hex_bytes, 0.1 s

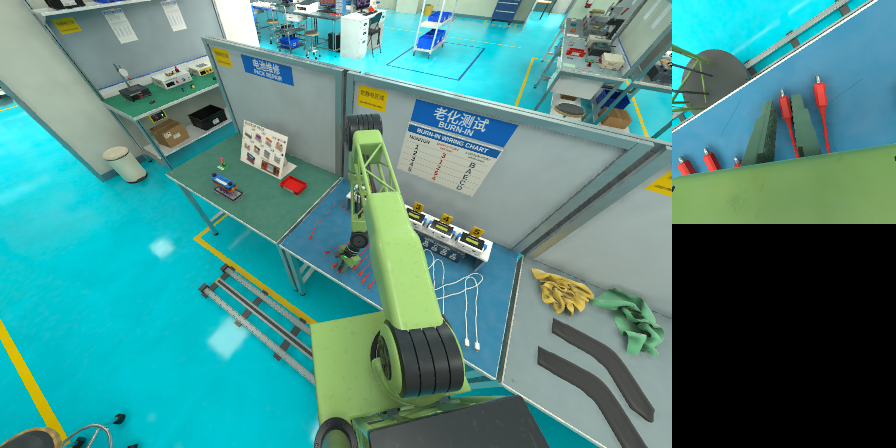R 20 1081 529, -39 87 -32, -64 0 77, 21. Base. Head -10 52. Camera 1088, 0 79 62, 100 0 0

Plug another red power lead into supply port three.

7FD800808800800800CD4800800800800800
